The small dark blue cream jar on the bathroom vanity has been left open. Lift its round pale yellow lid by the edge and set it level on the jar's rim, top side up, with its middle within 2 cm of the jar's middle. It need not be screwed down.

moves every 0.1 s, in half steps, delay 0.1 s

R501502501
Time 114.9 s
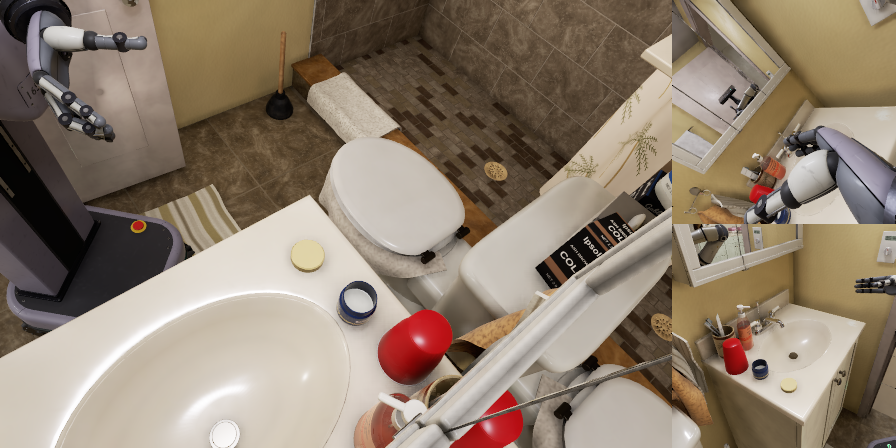C556 R453578339597501477478529407081t513490603i518589604m503590605r489590602e384564308

Rm500499500
Ri498500500m500484499r500491501
Ri496500500m500463488r500464495
R499502501i496500500m501452468r502446473
Ri497500500m502463463r502455456
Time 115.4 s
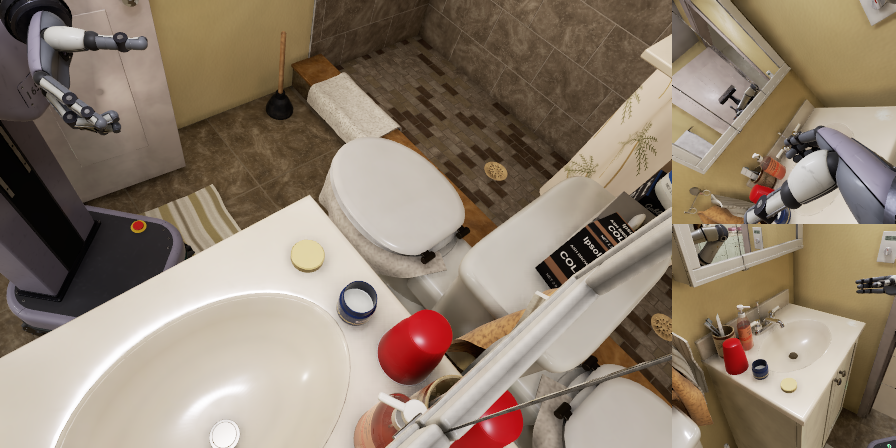C556 R453578339597501477477529407074t513490603i515589604m503564600r489568602e384564308

Rm502482471r502478459
Rm501495487r501496477
Rm500498494
Rm500500496r500500497
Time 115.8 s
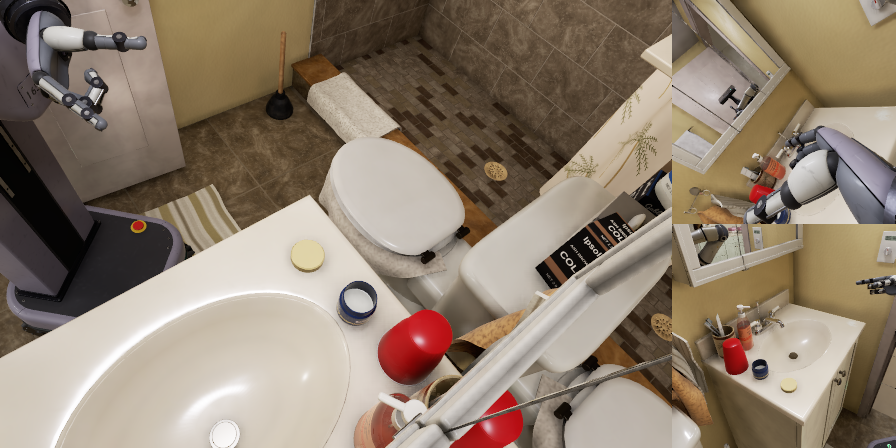C556 R453578339597501477478529407061t513490603i513589604m505537566r491534558e384564308

R506506500500500503500
R513514499499498508500
R528528499499496517500
R546546497498494528500
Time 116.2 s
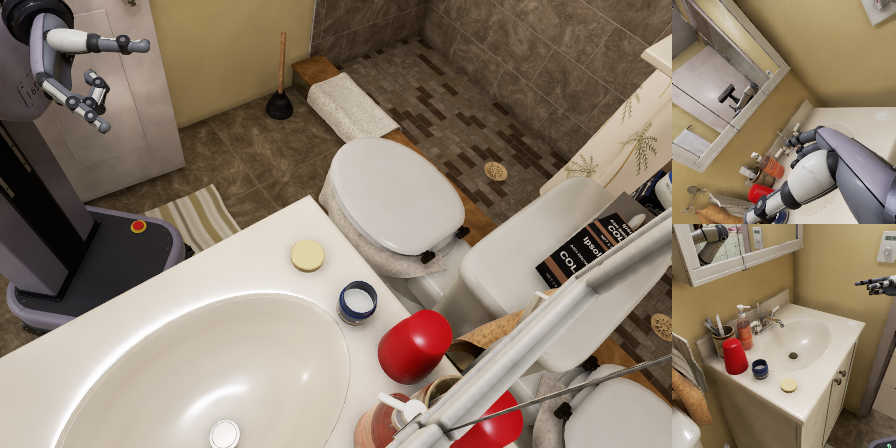C556 R454579339597503477477528407061t513489603i513589604m505537563r491534556e384564308

R561560497498492537500
R570568497497490542500
R571572496496490544500
R573574494497488545500
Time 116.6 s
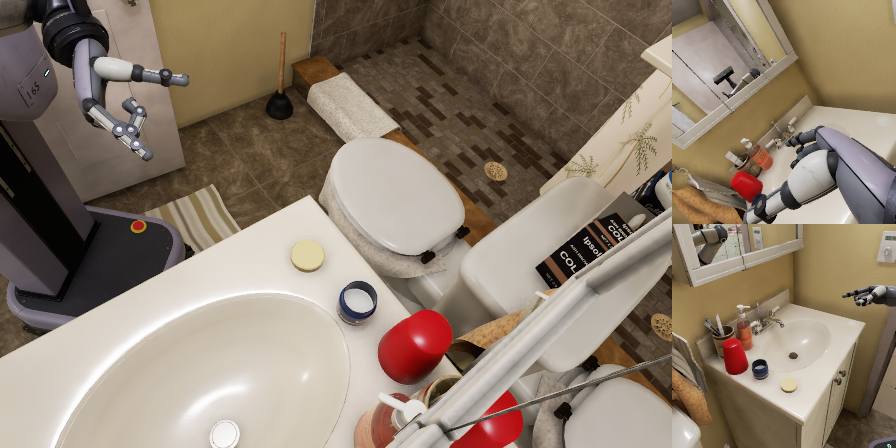C556 R464589338596523481476523406061t513489603i513589604m505537563r491534555e389565308

R573576494497488545500
R573578494497488545500
R571578496497490545500
R571578496497490545500
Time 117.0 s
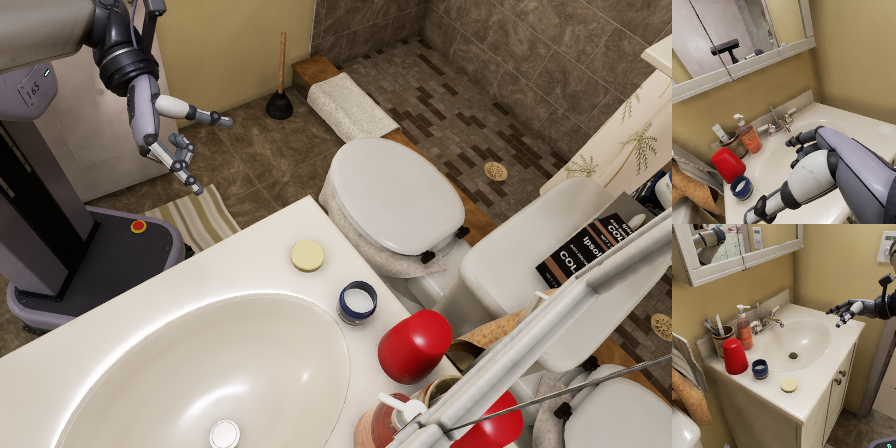C556 R476602337588546487477515404061t513489603i513589604m505537563r491534555e397566310

R568578496497490545500
R568580496497488545500
R565582495497488545500
R565584495497488545500
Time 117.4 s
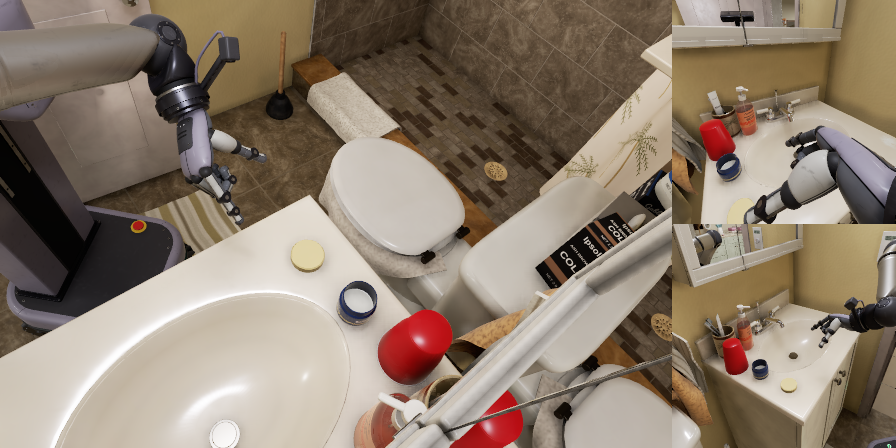C556 R487615336573568490480508402061t513489603i513589604m505537563r491534555e406568313

R560584495496490544500
R554582495496490541500
R546572497498492537500
R536560498500494530500
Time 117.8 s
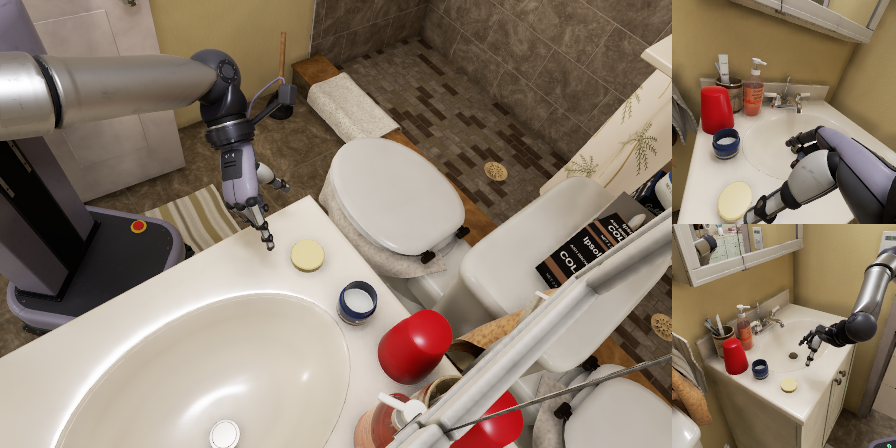C556 R495628335557582493484503401061t513489603i513589604m505537563r491534555e417572319

R526542499499494520500
R514526498499496511500
hold
R501506501
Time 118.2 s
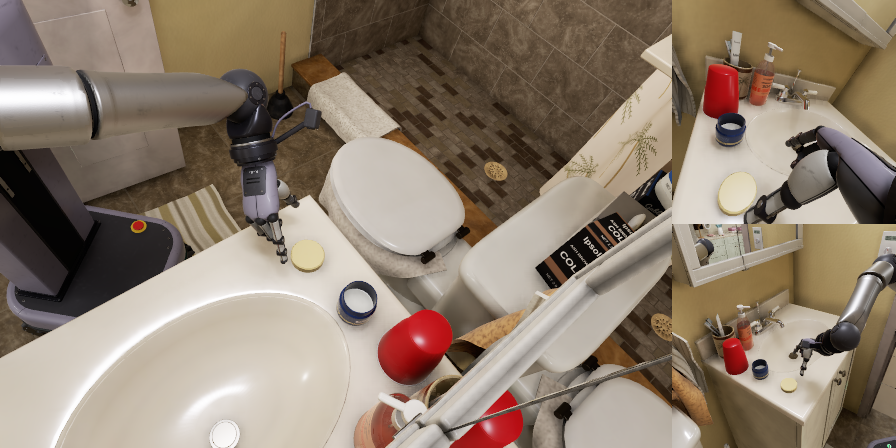C556 R500636335545589494487500401061t513489603i513589604m505537563r491534555e423576322

hold
hold
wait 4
R499502501
hold
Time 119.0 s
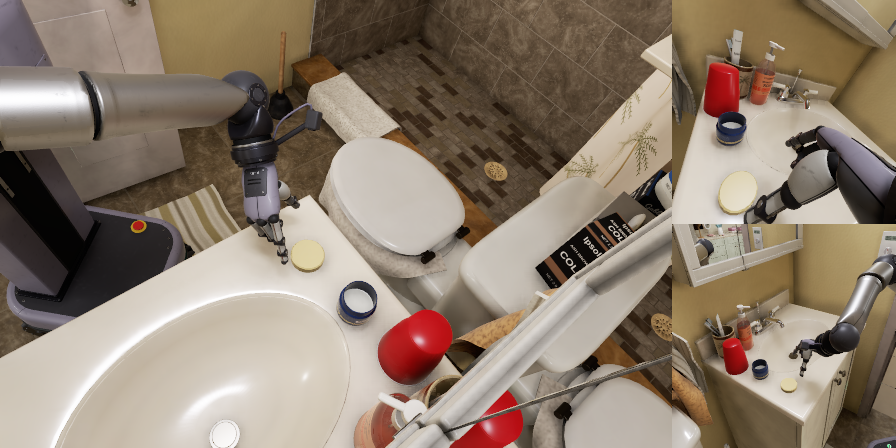C556 R500637335544590494487500401061t513489603i513589604m505537563r491534555e423577323

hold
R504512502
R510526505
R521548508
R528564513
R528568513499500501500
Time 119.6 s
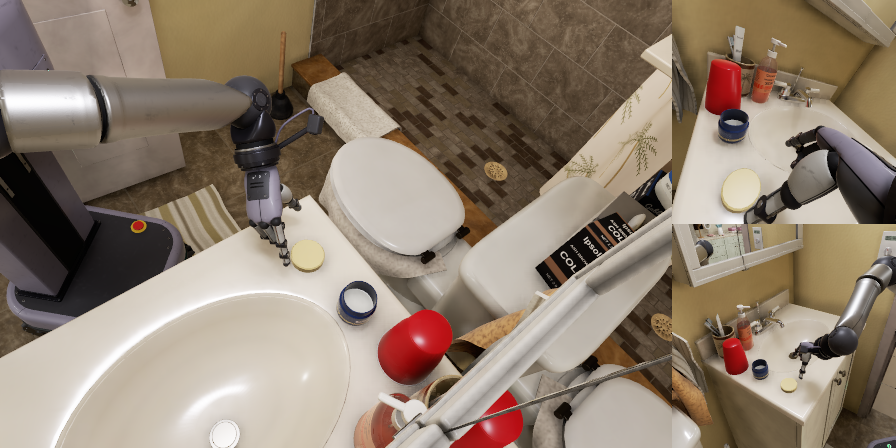C556 R502640335544590494487500401061t513489603i513589604m505537563r491534555e425578324

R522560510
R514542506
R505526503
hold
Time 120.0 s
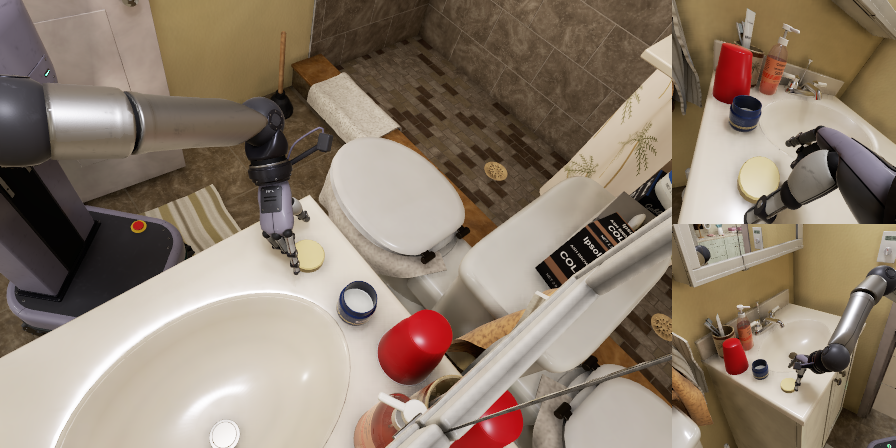C556 R506649337543590494487499401061t513489603i513589604m505537563r491534555e430583327

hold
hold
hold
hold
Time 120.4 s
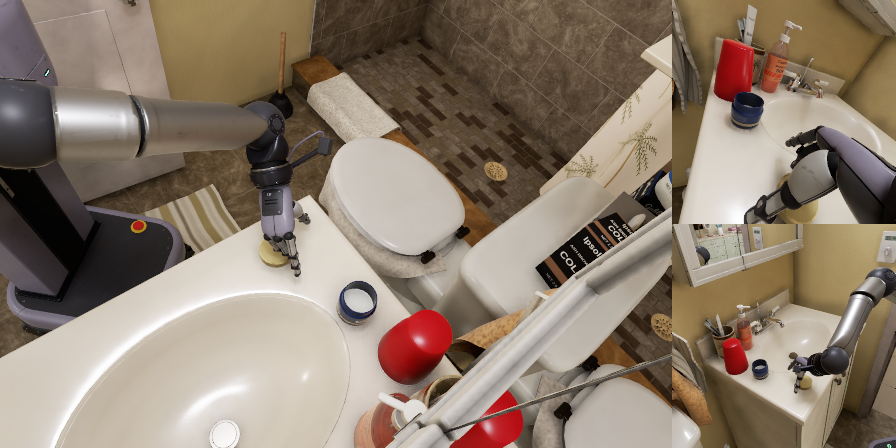C556 R506651337544590494487499401061t513489603i513589604m505537563r491534555e431584328

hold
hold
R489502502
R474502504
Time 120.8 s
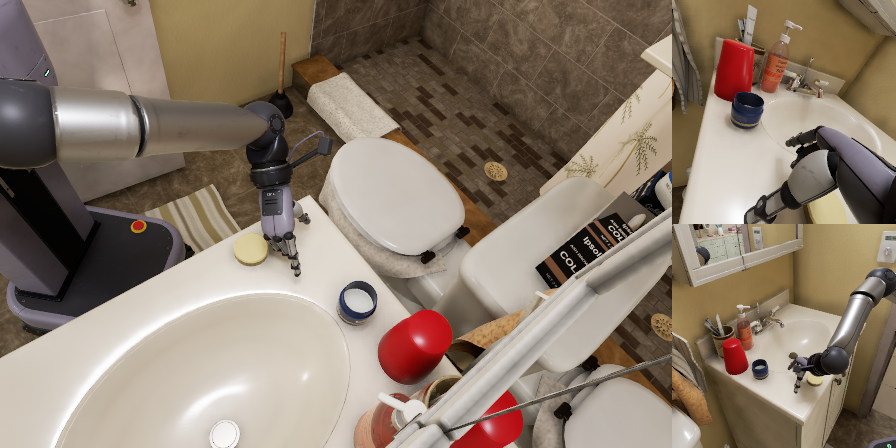C556 R506651337544590494487499401061t513489603i513589604m505537563r491534555e431584328

R451502506501500499500e479490473
R436500506e472486466
R433500506
R442502506
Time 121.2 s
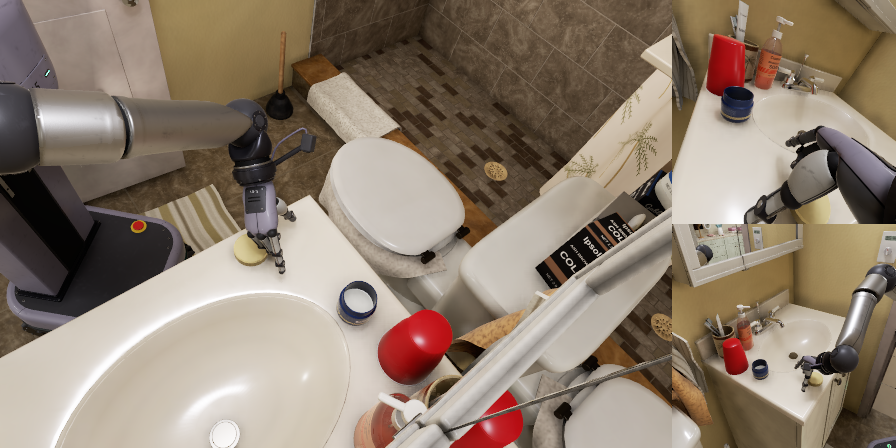C556 R498651338544590494487500401061t513489603i513589604m505537563r491534555e428583324

R460502506
R476502503
R489502502
hold
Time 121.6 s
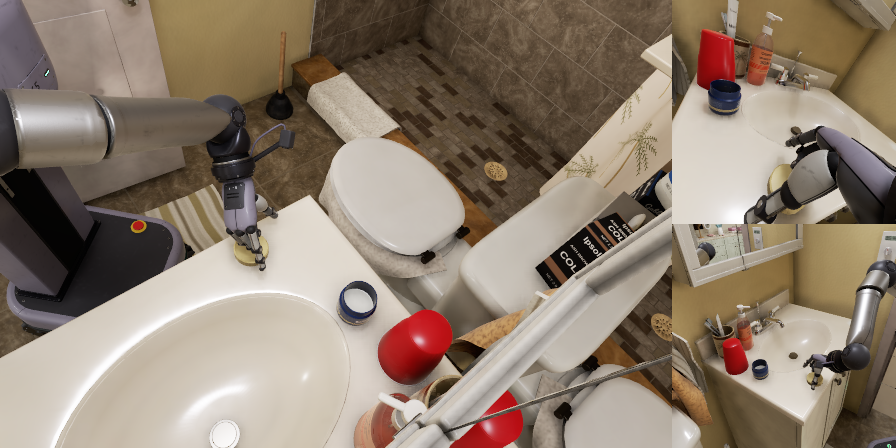C556 R492651339544589494487500401061t513489603i513589604m505537563r491534555e425581321

R499502501
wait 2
R484502500
R470502500
R456502499
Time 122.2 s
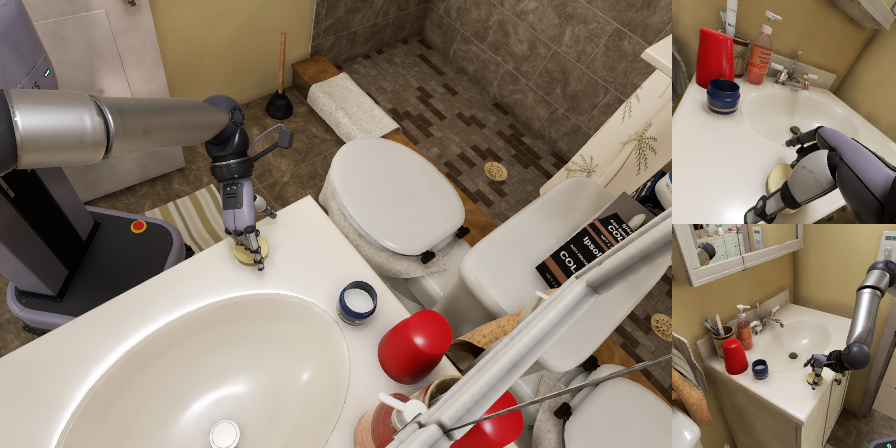C556 R491652338544590494487500401061t513489603i513589604m505537563r491534555e425581321

R452502500501500501500
R460502500
R473502500
R486502499
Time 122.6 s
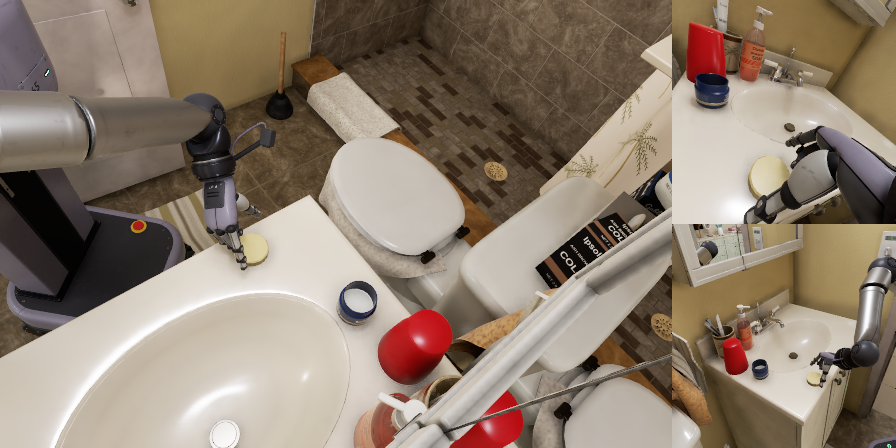C556 R484652338544590495487501401061t513489603i513589604m505537563r491534555e421579318

hold
hold
hold
R503506500t500504501i500496501
R506514500t500505501
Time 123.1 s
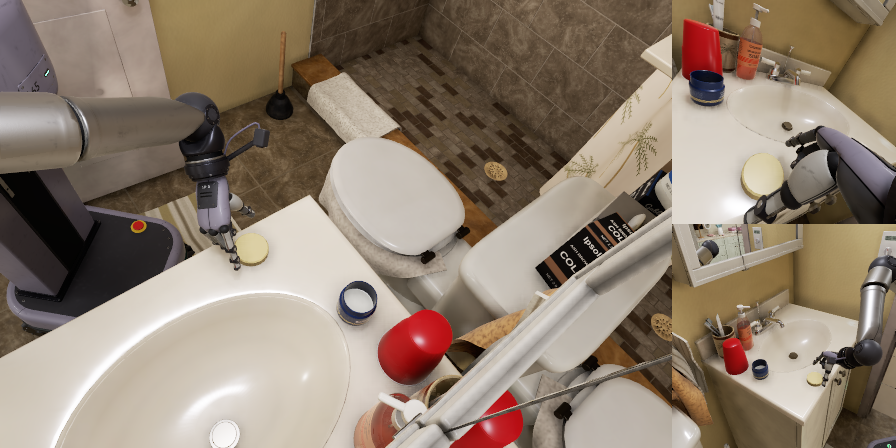C556 R482652338544590495487501401061t513489603i513589604m505537563r491534555e420579317

R510522499497500500500t500504501i500495501
R510526499t500504501i500496501
R510526499t500508502i500491502m500500499r500500499
R507522499t500503501i500497501r501500500
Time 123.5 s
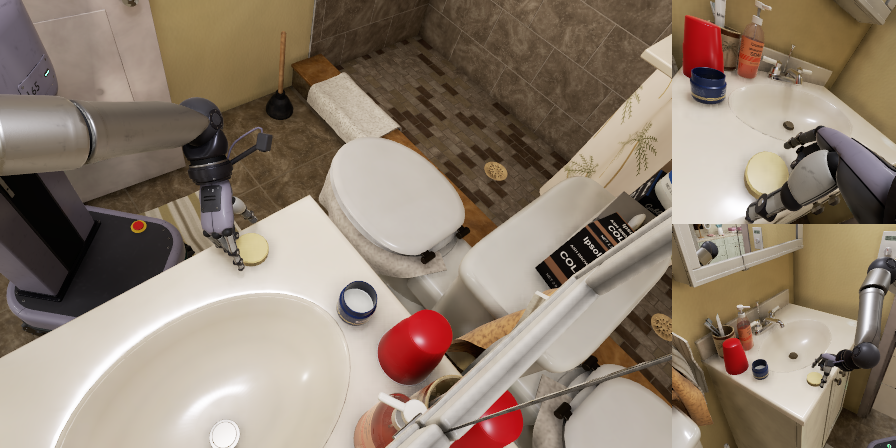C556 R484654338543590494487500401053t513494604i513583605m505537563r491534555e422580318

R506518500t500506501i500494501m500500499r500500499
R503512500t500503499i500497499m500500501r500500501
Rt500507499i500493499m500500501
R500504500t500506499i500494499
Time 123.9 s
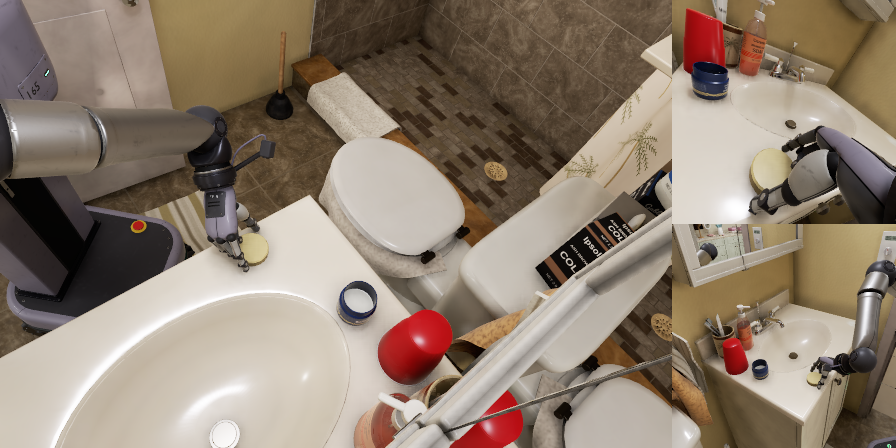C556 R485657338543590494487499401043t513501606i513576607m505537562r492534555e424582319

Rt499508499i499493499
Rt500501500i500499500r500500499
Rt500506500i500493500m500500498r500500498
Rt501511500i501487500m500500497
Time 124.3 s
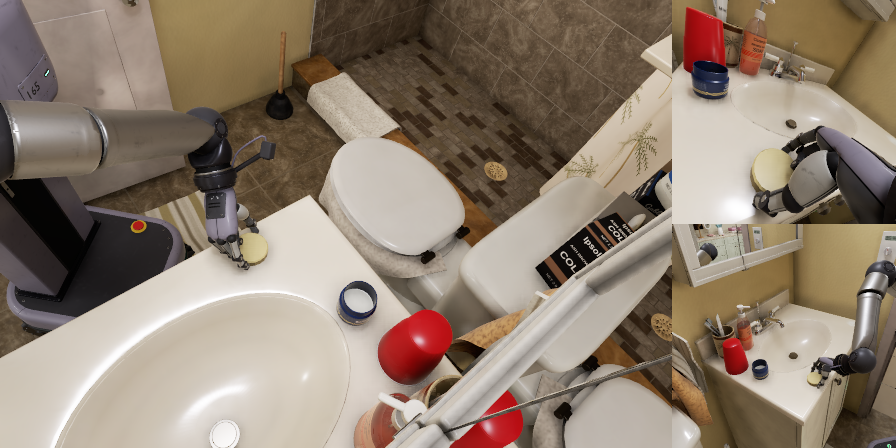C556 R485658338544590494487499401039t512504605i513573605m505537563r492534555e424582319

R500496500t501512500r500500497
R504486499501500499500t501515500i501485499m500500497
R515470492t501516499m500500497r500500498
R531452481r500500498
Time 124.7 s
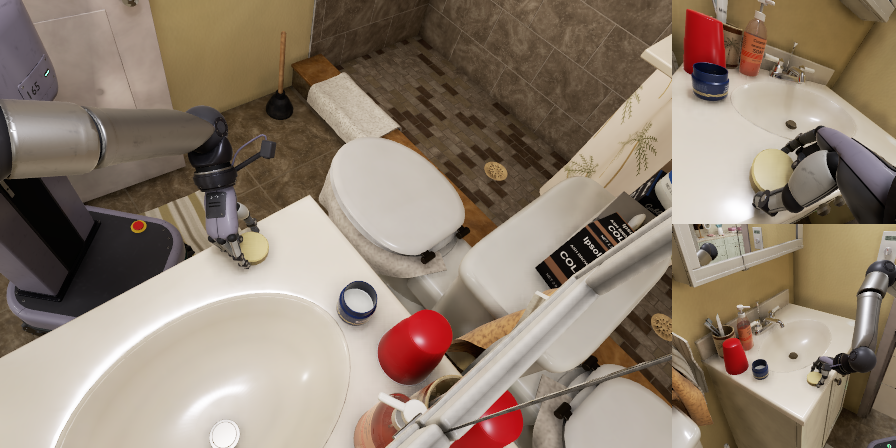C556 R485656337544590494487500401037t513505605i513571606m505537559r492534552e423581318

R552440468500498500500t501515499m500500497r500500498
R572436455500494500500r500500498
R587440444500492500500
R597448438499492499500m500500498r500501498
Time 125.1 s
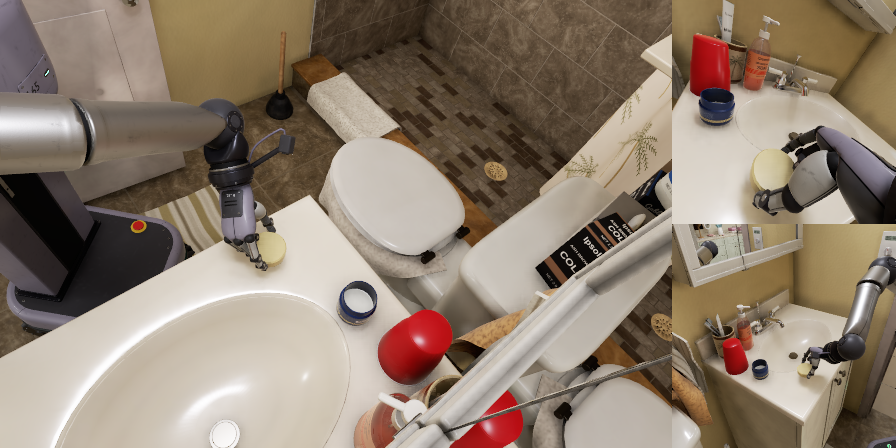C556 R492648333544590495488500401037t513505605i513572606m505537556r492534550e421579318

R600458435499492499500
R597468438499492499500
R587478444499492499500m500501498r500501498
R571488456
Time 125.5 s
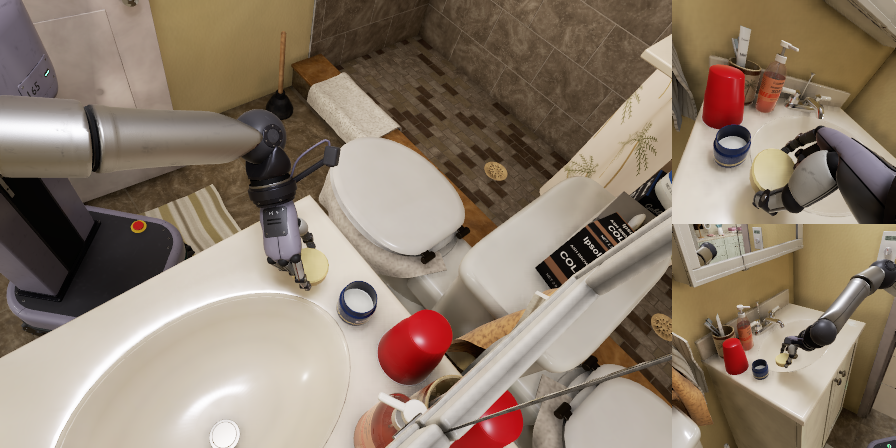C556 R508640322544590497493500400037t513505605i513572606m505537554r492535549e424581319

R553494469499496499500
R537498478
R523500487
hold
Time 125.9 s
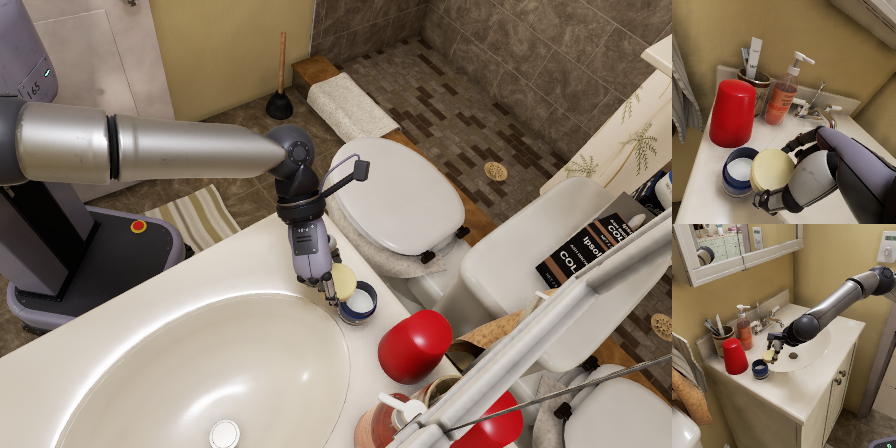C556 R519638315544590498495500400037t513505605i513572606m505538553r492536547e428585322

hold
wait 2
R508502501
R518502500
R533504498
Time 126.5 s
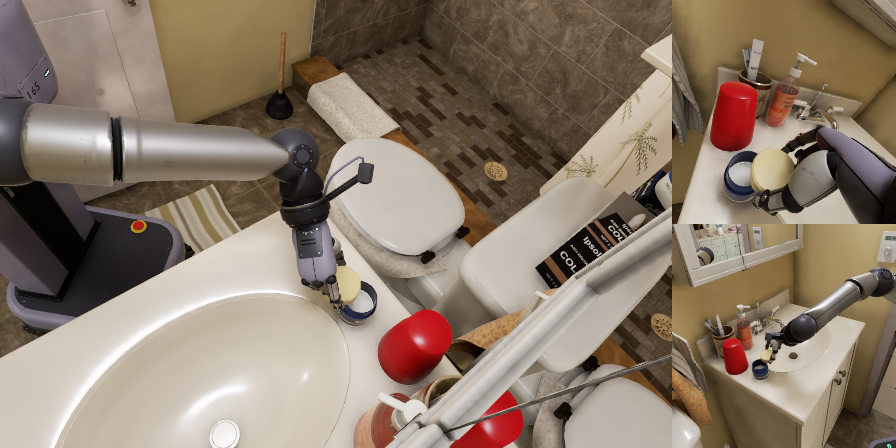C556 R520638315545589498495500400037t513505605i513572606m505538553r492536547e429586323

R541508498
R541516495
R537522497
R526524499
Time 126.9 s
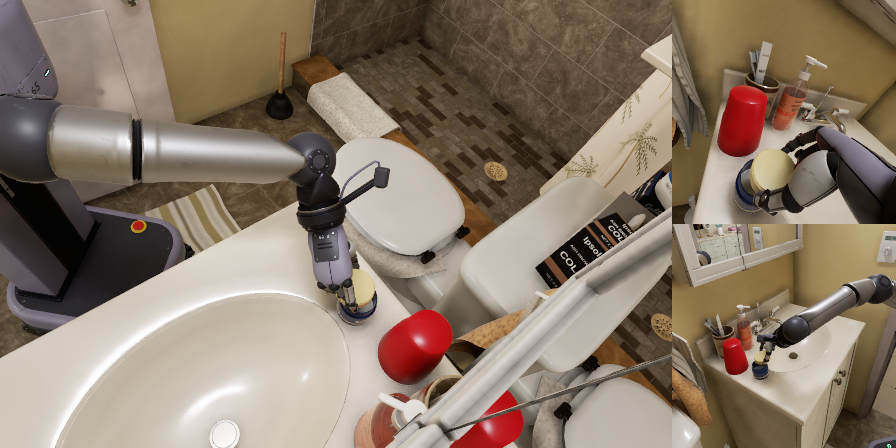C556 R526639314544590498495500400037t513505605i513572606m505538553r492536547e433590328

R513522499
R503520500
R500518500
R500518500
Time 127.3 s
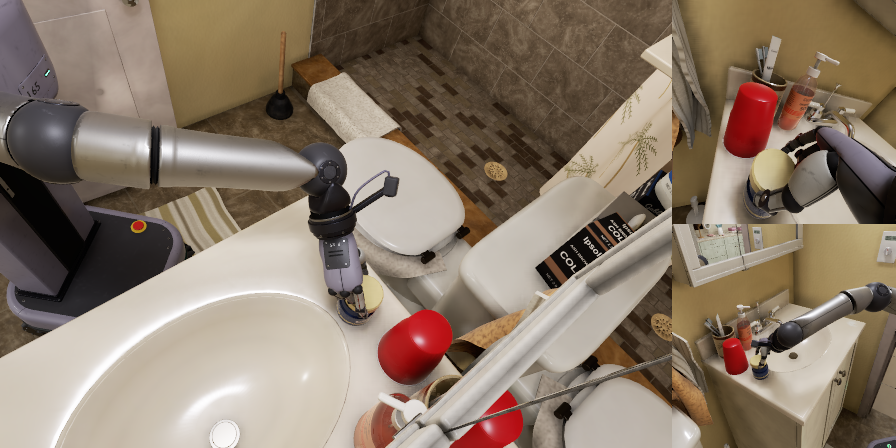C556 R529643314545590498495500400037t513505605i513572606m505538553r492536547e436594331

R500518500
R499516501
R499516501
hold
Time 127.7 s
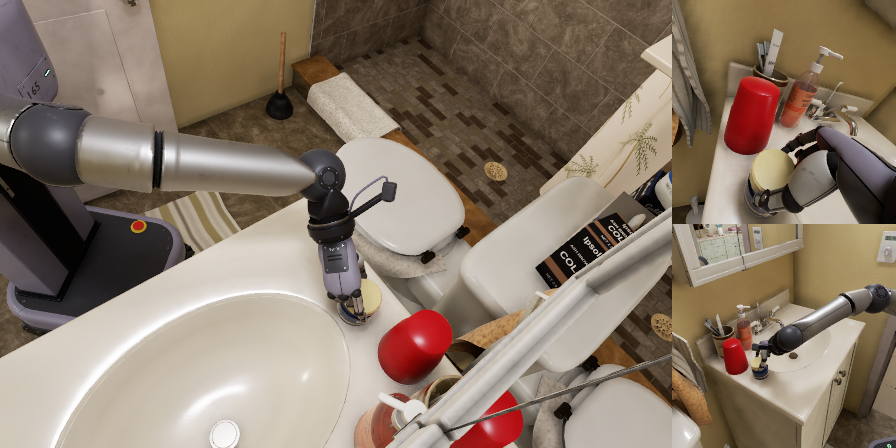C556 R530645313545589498495500400037t513505605i513572606m505538553r492536547e436595331

hold
hold
Rt501511500i501489499
Rt500504500i500496500
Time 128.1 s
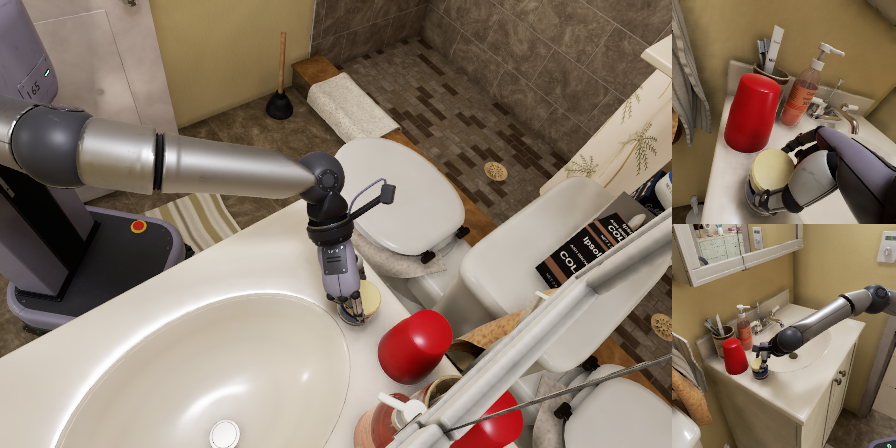C556 R530647313545589498495500400037t513505605i513572606m505538553r492536547e437595331

Rt500499500i500501500
Rt500498500i500502500
Rt500497500i500503500
Rt500496500i500504500
Rt500493500i500507500m500499504r500499504
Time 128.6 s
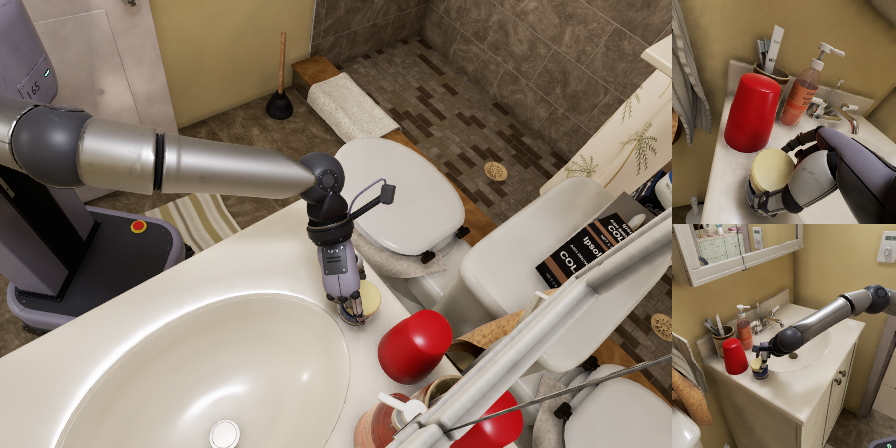C556 R529647313545589498495500400042t513502605i513575605m505538553r492536547e437595331

Rt500495500i500506500m500498506r500498505
Rm500499507r500498506
Rm500500505r500499505
Rt500496500i500505500m500500504
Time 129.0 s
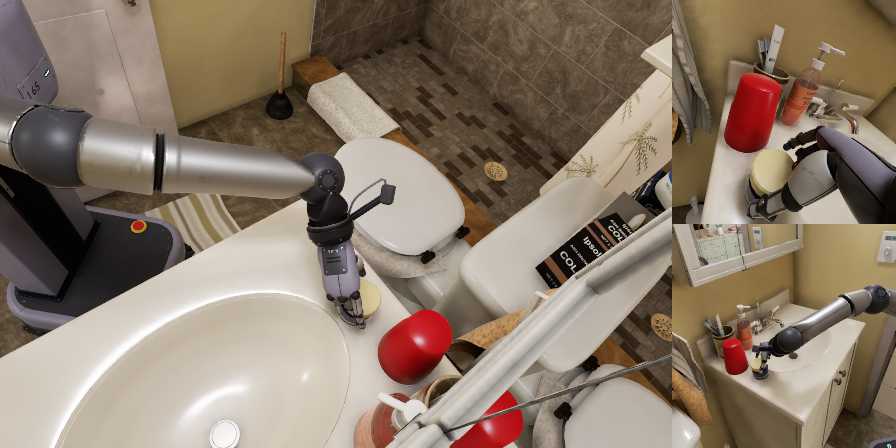C556 R529647313545589498495500400050t513496605i513581605m505536558r492534552e437595331

R499492501t500493499i500508499
R496482501r500500501
R489464502
R481446503
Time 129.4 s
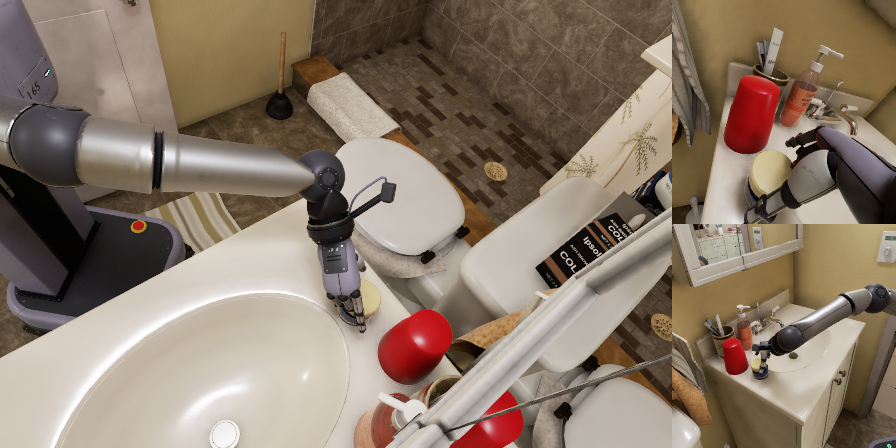C556 R529645313545589498495500400060t513490603i513588604m505536562r492533555e436595331

R473428503
R464418502
R457420503
R456428502
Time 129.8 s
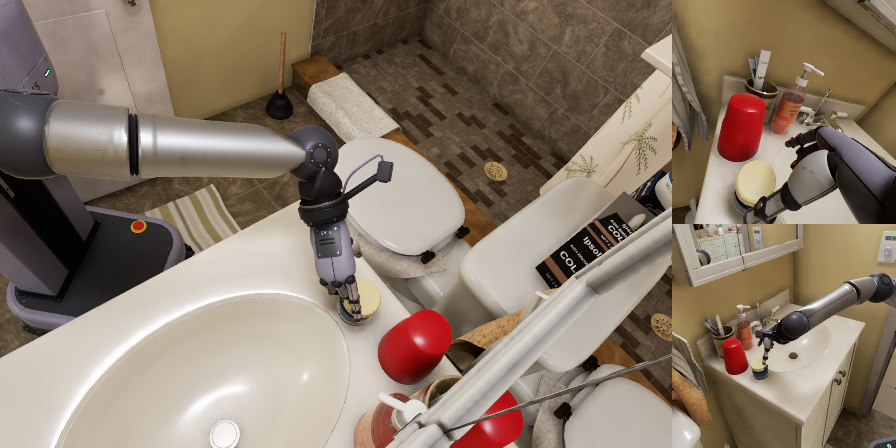C556 R525634314545589498495500400060t513489603i513588604m505536562r492533555e432588327

R464446502
R477466501
R489484502
hold
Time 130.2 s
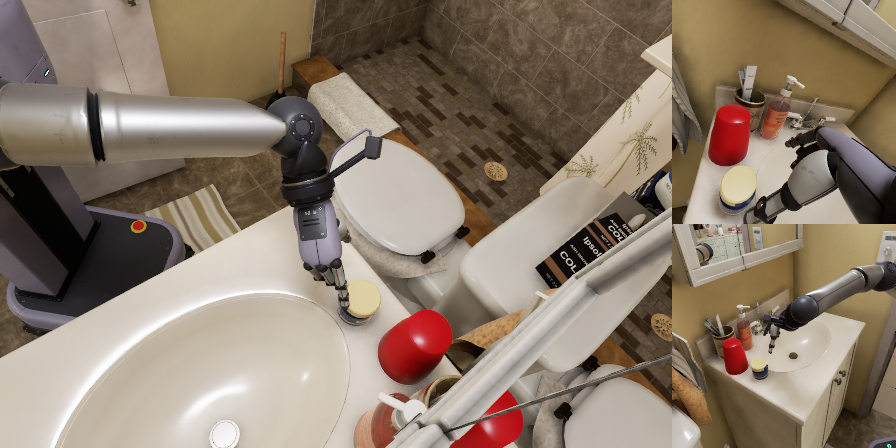C556 R519625314545589498495500400060t513489603i513588604m505536562r492533555e427581324

hold
hold
hold
hold
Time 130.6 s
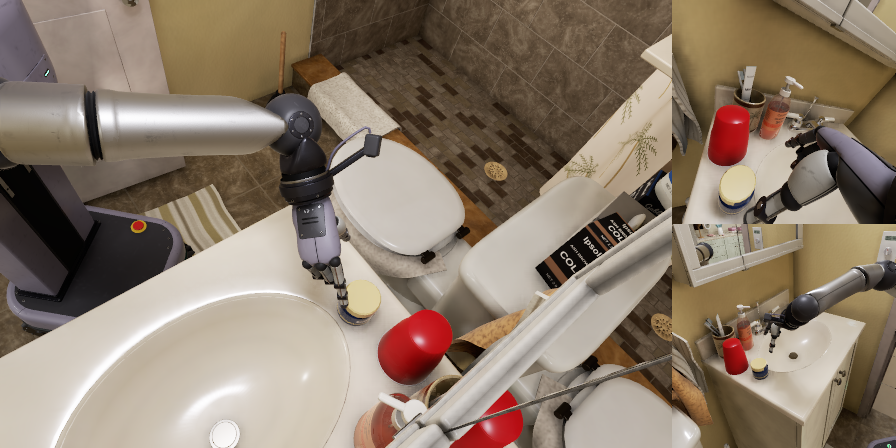C556 R519624314545589498495500400060t513489603i513588604m505536562r492533555e426580323

hold
hold
hold
hold
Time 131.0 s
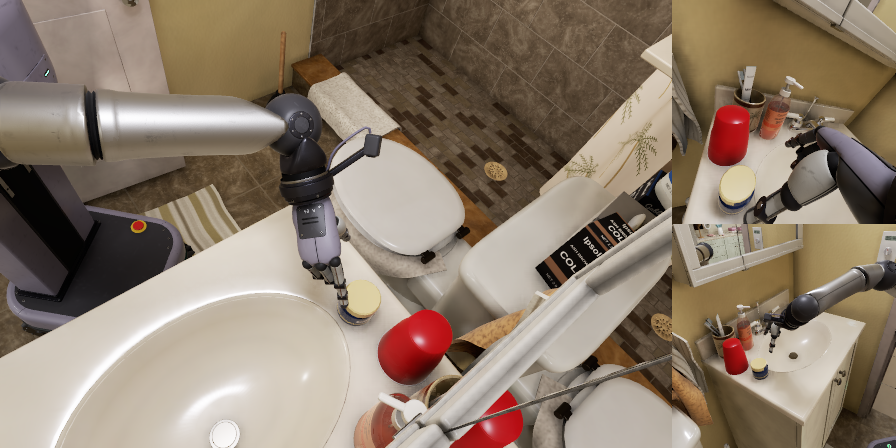C556 R519624314545589498495500400060t513489603i513588604m505536562r492533555e426580323

hold
hold
hold
hold
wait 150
done
